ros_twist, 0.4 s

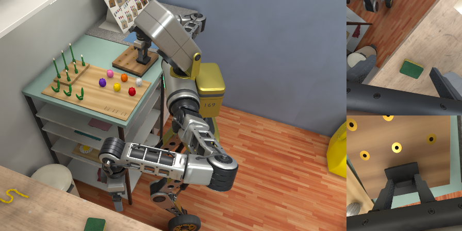R 183 -462 64, 0 0 -100, -55 -84 0, 42. L 291 431 210, 0 0 -100, 0 100 0, 110. Base. Camera 211 889 1056, -11 -67 -74, -99 11 5

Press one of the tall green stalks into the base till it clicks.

right_twist: {linear: {x: 0.000, y: 0.000, z: 0.020}, angular: {x: 0.00, y: 0.00, z: 0.00}}
right_gripper: {position: 0.042}
left_twist: {linear: {x: 0.000, y: 0.000, z: 0.000}, angular: {x: 0.00, y: 0.00, z: 0.00}}
left_gripper: {position: 0.110}
cmd_vel: {linear: {x: 0.000, y: 0.000}, angular: {z: 0.000}}
